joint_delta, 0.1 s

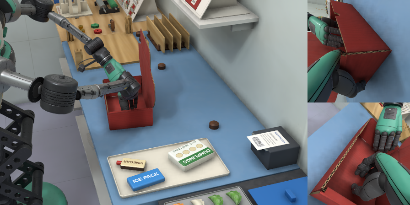R joints 91 37 -105 85 118 -44 -63, 512 -54 17, 7 1 -100, -5 100 1, 22, tips 15 29 123, 21 65 124, 4 68 125, -13 69 122, -27 71 109. L joints 70 56 -86 109 53 -28 -37, 541 114 29, 65 7 -76, -4 100 5, 19, tips 15 -32 123, 21 -67 124, 4 -65 124, -12 -65 122, -28 -67 109. Torso joints 226. Base. Camera 369 -1490 975, 15 83 -53, 98 -18 -1

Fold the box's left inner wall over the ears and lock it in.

R481494496481501504482505t500497501i500503501m500500500r500500500l499501500 L478520503503465569487483t502483495i499513497m500505498r500503500l500502500 T499 B500500500
